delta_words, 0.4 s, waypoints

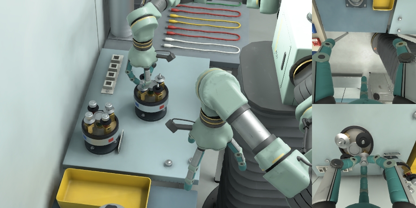R -25 1111 1238, 0 100 0, -64 0 -77, 18, tips 0 -17 146, 15 9 146, -15 8 146. L 137 937 760, 0 100 0, -40 0 92, 142, tips 0 82 147, 71 -41 147, -71 -41 147. Base. Camera 1266, 1 70 71, 100 -2 0

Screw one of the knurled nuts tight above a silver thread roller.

R right 0 ccw 17 open 5t500496500i503501500m497501500 L right 0 tipaway 0 B500500500
